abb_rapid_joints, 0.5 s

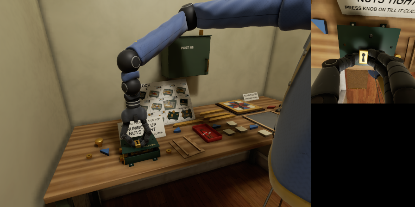R joints 98 13 -116 107 -65 0 -57, 654 55 84, 1 0 -100, -52 -86 0, 20, tips 0 -21 176, 15 21 178, -15 21 178. Torso joints 724. Base. Camera 160 427 484, 66 -68 -34, -73 -68 -5
MoveAbsJ [97.8,12.9,-116.2,106.9,-64.8,-0.3,-56.5], vmax, fine, tool0;
g_MoveTo 19.6;
Set_thumb [0.0,-21.0,175.9];
Set_index [15.2,21.0,177.6];
Set_middle [-15.2,21.3,177.5];
Set_torso [723.6];
Set_base [0.0,0.0,0.0];

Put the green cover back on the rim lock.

MoveAbsJ [96.3,12.5,-116.9,106.1,-64.3,-1.7,-57.0], vmax, fine, tool0;
g_MoveTo 4.8;
Set_thumb [0.0,6.6,162.4];
Set_index [15.2,0.2,168.8];
Set_middle [-15.2,-0.4,168.8];
